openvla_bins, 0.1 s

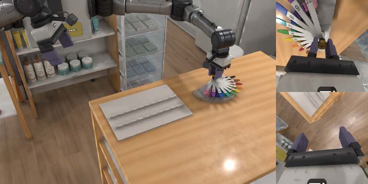R -241 -127 835, 34 74 58, -14 65 -75, 94. L 344 -80 1179, 0 77 64, -57 -52 63, 25. Base. Camera 768, 0 -77 -64

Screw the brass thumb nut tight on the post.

128 128 128 128 128 128 255 128 128 128 128 162 156 0 128 128 128
